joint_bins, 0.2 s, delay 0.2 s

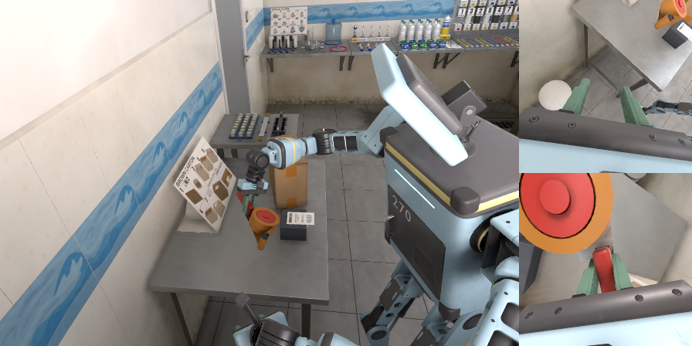R joints 47 62 -35 94 75 -75 92, 496 -415 190, 29 24 -93, 91 24 35, 22. L joints 90 39 -78 78 112 -60 133, 582 136 299, 15 -68 -72, -97 -23 1, 51. Torso joints 504. Base. Camera 609 596 1044, -14 -82 -56, -98 21 -7

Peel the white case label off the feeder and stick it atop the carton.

135 115 122 86 125 119 133 0 128 128 128 129 128 128 128 117 128 128 128 128
